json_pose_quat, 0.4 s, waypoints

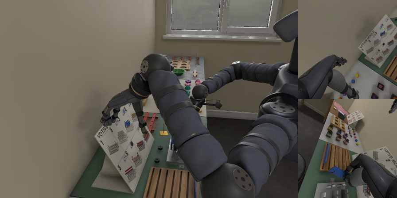R 423 -5 160, 4 4 -100, 9 100 4, 0, tips 15 37 124, 17 54 126, 6 44 70, -10 40 62, -21 39 56. L 450 399 426, 0 0 -100, -100 0 0, 96, tips 15 12 123, 21 -106 124, 4 -106 125, -13 -107 122, -28 -104 102. Base. Camera 42 937 813, 48 -78 -41, -85 -52 -1
{"right": {"position": [0.423, -0.005, 0.160], "rotation": [0.022, 0.044, 0.999, 0.019], "gripper": 0.000, "thumb": [0.015, 0.037, 0.124], "index": [0.017, 0.054, 0.126], "middle": [0.006, 0.044, 0.070], "ring": [-0.010, 0.040, 0.062], "little": [-0.021, 0.039, 0.056]}, "left": {"position": [0.450, 0.399, 0.426], "rotation": [0.001, 0.707, -0.707, 0.000], "gripper": 0.096, "thumb": [0.015, 0.012, 0.123], "index": [0.021, -0.106, 0.124], "middle": [0.004, -0.106, 0.125], "ring": [-0.013, -0.107, 0.122], "little": [-0.028, -0.104, 0.102]}, "base": [0.000, 0.000, 0.000]}

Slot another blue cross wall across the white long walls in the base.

{"right": {"position": [0.450, -0.055, 0.137], "rotation": [0.024, -0.137, 0.990, 0.030], "thumb": [0.017, 0.041, 0.123], "index": [0.017, 0.050, 0.125], "ring": [-0.010, 0.041, 0.062]}}
